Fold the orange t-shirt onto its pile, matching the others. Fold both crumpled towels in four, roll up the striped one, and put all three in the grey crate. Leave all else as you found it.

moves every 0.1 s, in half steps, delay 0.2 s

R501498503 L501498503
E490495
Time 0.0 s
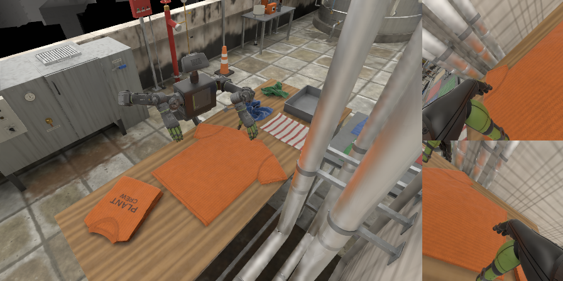C543 R442725512499600500560501420096t515488623i521606624m504606625r487607622l472604602e361696564 L547736521500600500440500580096t515512623i521394624m504394625r487393622l472396602e558721604

E465482
E432465
E400449
E380439
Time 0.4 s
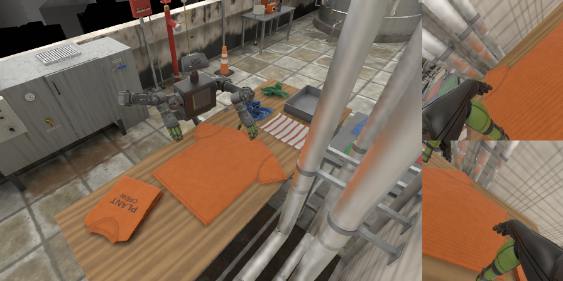C543 R442725512499600500560501420096t515488623i521606624m504606625r487607622l472604602e362696564 L547736521500600500440500580096t515512623i521394624m504394625r487393622l472396602e558721604

E377438
E391445
E421460
hold
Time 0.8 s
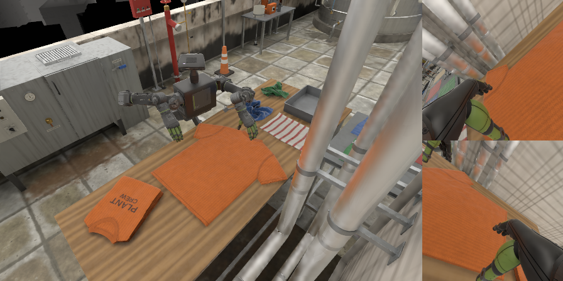C543 R442725512499600500560501420096t515488623i521606624m504606625r487607622l472604602e362696564 L547736521500600500440500580096t515512623i521394624m504394625r487393622l472396602e558721604

hold
hold
hold
hold
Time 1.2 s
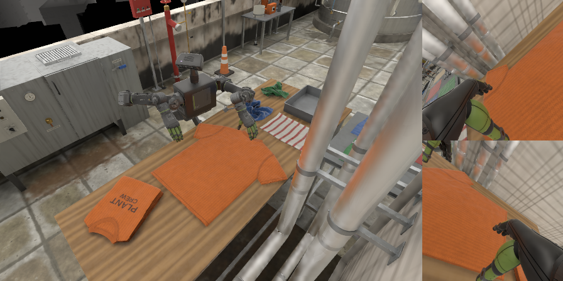C543 R442725512499600500560501420096t515488623i521606624m504606625r487607622l472604602e362696564 L547736521500600500440500580096t515512623i521394624m504394625r487393622l472396602e558721604

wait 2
E505500
E520500
E546500
E575500
E604500
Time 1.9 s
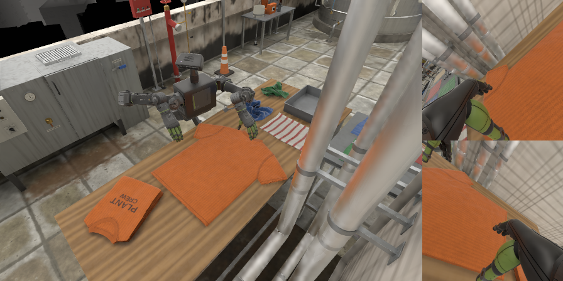C543 R442725512499600500560501420096t515488623i521606624m504606625r487607622l472604602e362696564 L547736521500600500440500580096t515512623i521394624m504394625r487393622l472396602e558721604

E628500
E647500
E659500
E664500
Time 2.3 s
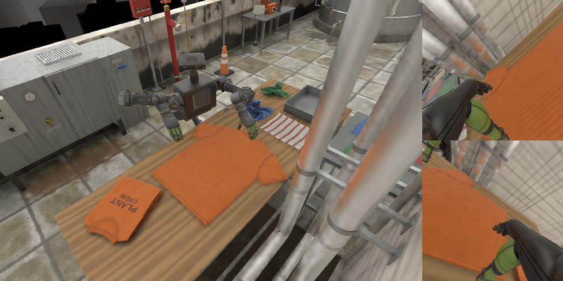C543 R442725512499600500560501420096t515488623i521606624m504606625r487607622l472604602e362696564 L547736521500600500440500580096t515512623i521394624m504394625r487393622l472396602e558721604

E662500
E652500
E636500
E613500
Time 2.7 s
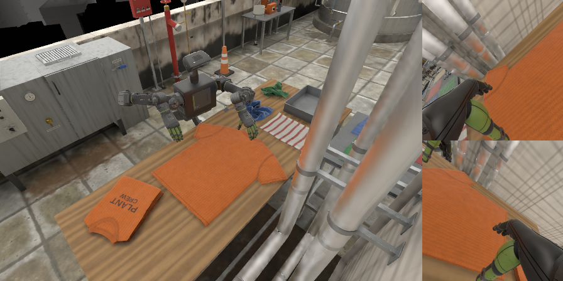C543 R442725512499600500560501420096t515488623i521606624m504606625r487607622l472604602e362696564 L547736521500600500440500580096t515512623i521394624m504394625r487393622l472396602e558721604

E585500
E553500
hold
hold
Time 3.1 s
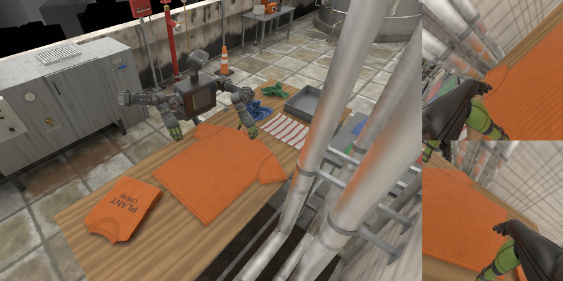C543 R442725512499600500560501420096t515488623i521606624m504606625r487607622l472604602e362696564 L547736521500600500440500580096t515512623i521394624m504394625r487393622l472396602e558721604

hold
hold
hold
hold
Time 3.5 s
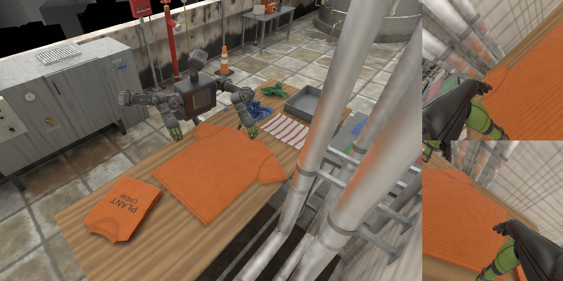C543 R442725512499600500560501420096t515488623i521606624m504606625r487607622l472604602e361696564 L547736521500600500440500580096t515512623i521394624m504394625r487393622l472396602e558721604

hold
R500492502 L500492502
R500478502e500484500 L500480502e498482500
R500464504e500468500 L500464504e500466500
R500452504e500458500 L500450504e498456498
R500450504e500456500 L500450504e496454499
R500452502e500456500 L500452502e498456498
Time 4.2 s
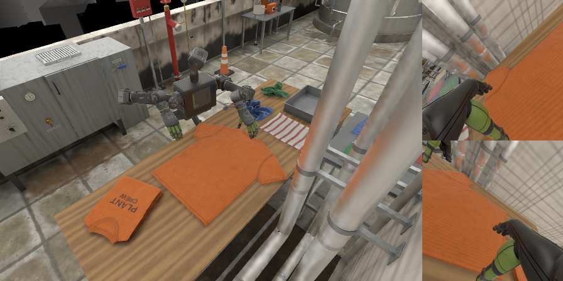C543 R442720512499600500560501420096t515488623i521606624m504606625r487607622l472604602e362690564 L547730521500600500440500580096t515512623i521394624m504394625r487393622l472396602e557715604

R500454502e500458500 L500456502e498456498
R500456502e500460500 L500458502e498458500
R500458504e500462500 L500458504e500460500
R500458504e498464498 L500460504e500462500
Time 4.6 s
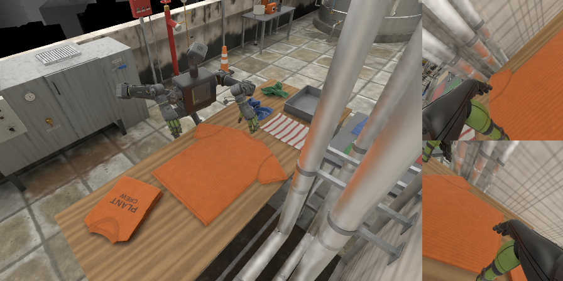C543 R442709512499600500560501420096t515488623i521606624m504606625r487607622l472604602e362680565 L546720521500600500440500580096t515512623i521394624m504394625r487393622l472396602e557705604

R500460504e498464498 L500462502e500462500
R500470502e496468497 L500470502e502466500
R500484502 L500484504
hold
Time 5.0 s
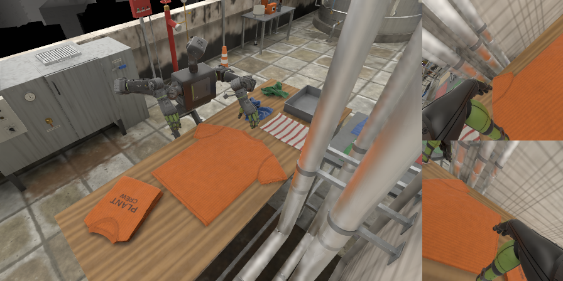C543 R442701512499600500560501420096t515488623i521606624m504606625r487607622l472604602e362672564 L546712521500600500440500580096t515512623i521394624m504394625r487393622l472396602e557697604

hold
hold
hold
hold
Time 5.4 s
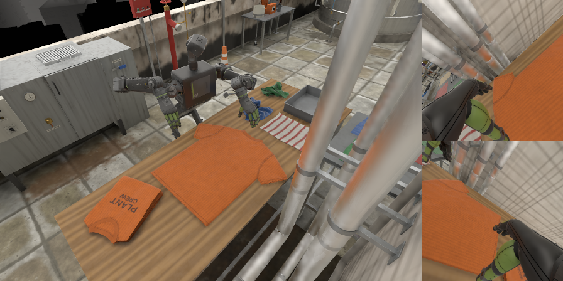C543 R442700512499600500560501420096t515488623i521606624m504606625r487607622l472604602e361671564 L547711521500600500440500580096t515512623i521394624m504394625r487393622l472396602e558696604

B498497501
B495491502
B491483503
B487475504
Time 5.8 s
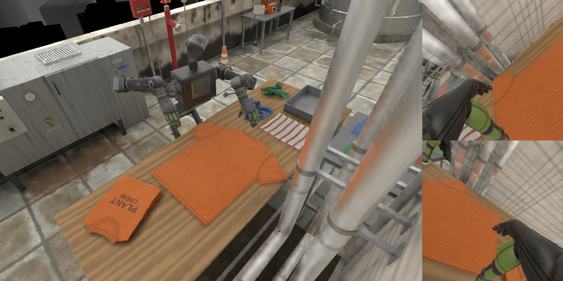C543 R442700512499600500561501420096t515488623i521606624m504606625r487607622l472604602e360671564 L546711521500600500439500580096t515512623i521394624m504394625r487393622l472396602e556696604

B483468506
B479462508
B476457509
B474452509
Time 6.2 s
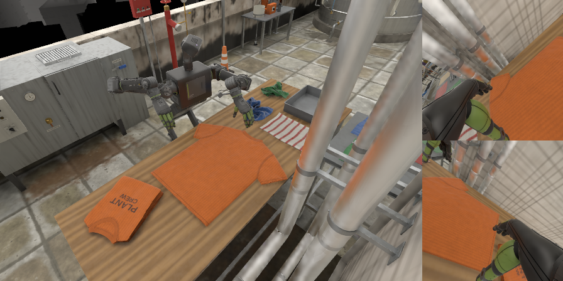C543 R430700510499600500562501421096t515488623i521606624m504606625r487607622l472604602e346672560 L535711520500600500438500579096t515512623i521394624m504394625r487393622l472396602e542696604

B472447510
B470444511
B469442511
B468441511
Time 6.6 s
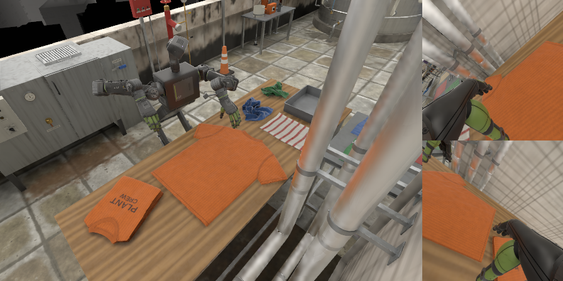C543 R410700505499600500564501423096t515488623i521606624m504606625r487607622l472604602e323671552 L514711519500600500436500577096t515512623i521394624m504394625r487393622l472396602e517696602

B468440512
B468441512
B469442511
B471445510
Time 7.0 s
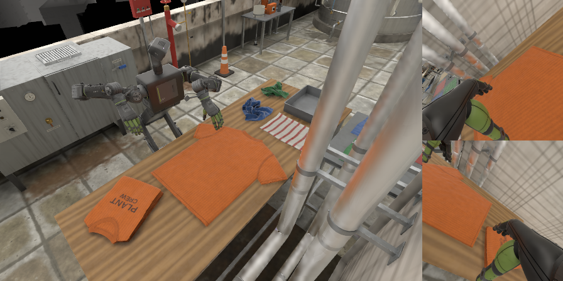C543 R388700499499600500566501425096t515488623i521606624m504606625r487607622l472604602e304671545 L492711516500600500434500575096t515512623i521394624m504394625r487393622l472396602e496696600

B473449510
B475454509
B477459508
B481464507
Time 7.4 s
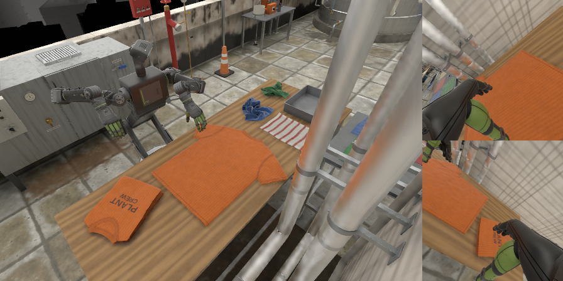C543 R363700492499600500569501428096t515488623i521606624m504606625r487607622l472604602e275671534 L466711512500600500431500572096t515512623i521394624m504394625r487393622l472396602e465696596

B484471506
B488478504
B492485503
hold
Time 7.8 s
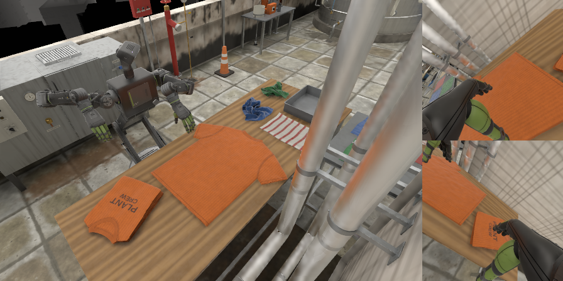C543 R349700488499600500571501429096t515488623i521606624m504606625r487607622l472604602e262671528 L452711510500600500429500571096t515512623i521394624m504394625r487393622l472396602e451696594

hold
hold
hold
hold
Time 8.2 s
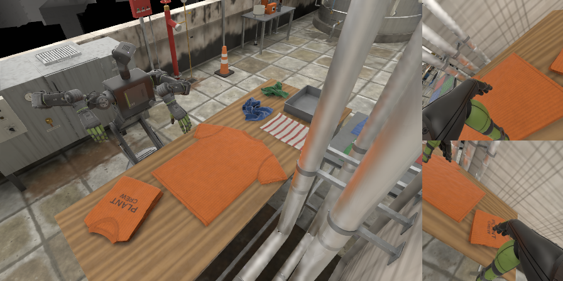C543 R348700487499600500571501429096t515488623i521606624m504606625r487607622l472604602e261671527 L450711510500600500429500571096t515512623i521394624m504394625r487393622l472396602e450696594

hold
L498496502
hold
hold
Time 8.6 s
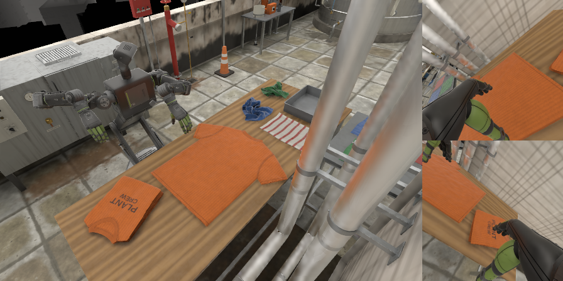C543 R347700487499600500571501429096t515488623i521606624m504606625r487607622l472604602e261671527 L450711509500600501429500571096t515512623i521394624m504394625r487393622l472396602e449696593

hold
hold
E489501
E465505
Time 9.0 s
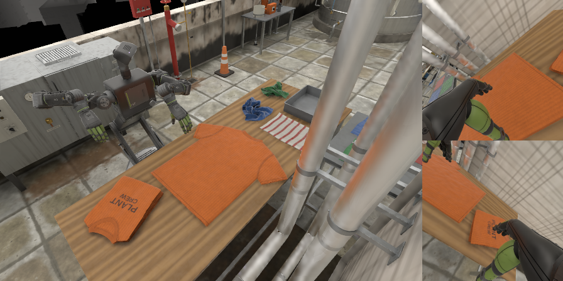C543 R348700487499600500571501429096t515488623i521606624m504606625r487607622l472604602e261671527 L450711509500600500429500571096t515512623i521394624m504394625r487393622l472396602e449696594

E433510
E400514
E375518
E362520
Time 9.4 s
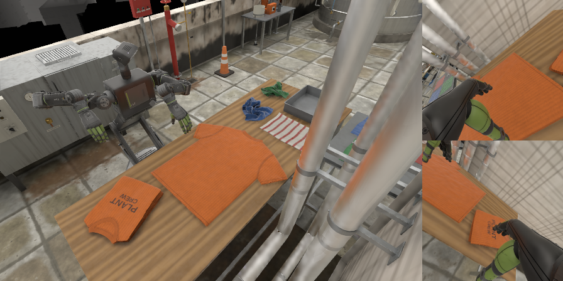C543 R348700487499600500571501429096t515488623i521606624m504606625r487607622l472604602e261671527 L450711509500600500429500571096t515512623i521394624m504394625r487393622l472396602e449696594

E362520
E375518
E401514
E436509
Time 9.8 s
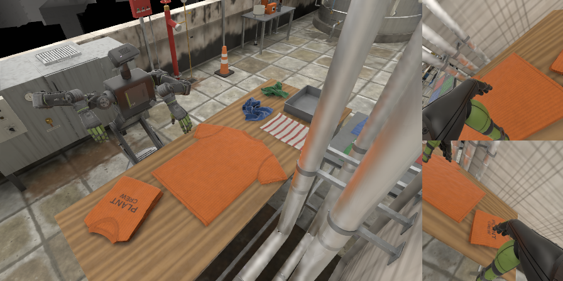C543 R348700487499600500571501429096t515488623i521606624m504606625r487607622l472604602e261671527 L450711509500600500429500571096t515512623i521394624m504394625r487393622l472396602e449696594

hold
hold
hold
hold
